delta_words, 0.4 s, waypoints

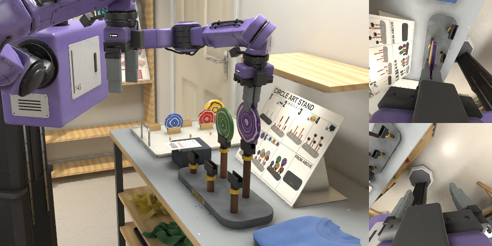R -134 236 1047, 0 100 0, -23 0 -97, 94. L 182 361 1294, -5 99 13, -93 1 -37, 9. Base. Camera 665, 0 30 95, 100 0 0

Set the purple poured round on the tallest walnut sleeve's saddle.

R right 0 L left 1 down 13 tipaway 0 close 9 B500500500
